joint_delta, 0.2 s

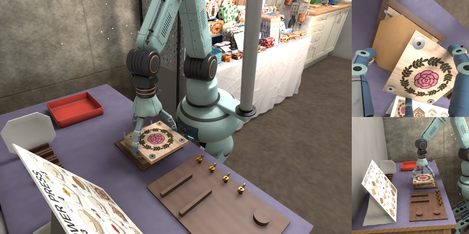R joints -19 2 122 -3 44 -69, 338 124 82, 1 3 -100, 1 100 3, 142, tips 0 -84 143, 80 41 141, -81 41 140. Torso joints 149. Base. Camera 690 650 560, -56 -62 -54, -75 66 1

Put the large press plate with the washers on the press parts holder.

R430548442491511575500i486498505m514497505 B500500500
